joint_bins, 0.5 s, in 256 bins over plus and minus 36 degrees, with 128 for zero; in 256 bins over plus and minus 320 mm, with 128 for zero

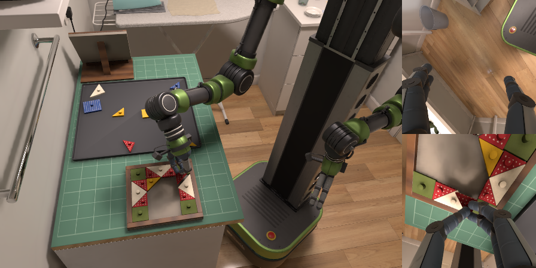R joints -4 13 94 44 -99 106, 538 -102 68, -2 7 -100, -2 -100 -7, 0, tips 0 -6 145, 12 7 147, -12 3 146. L joints -10 -43 135 0 -109 28, 213 240 21, 36 24 -90, -89 -20 -41, 126, tips 0 75 145, 12 -74 147, -12 -74 147. Torso joints 658. Base. Camera 895 369 870, -47 -50 -73, -76 64 5

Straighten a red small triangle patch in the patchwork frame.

126 127 127 124 130 127 0 128 128 128 128 128 128 128 128 128 128 128 128 128 128 128 255 128 128 128 128 128 128 128 128 128 128 128 128 128
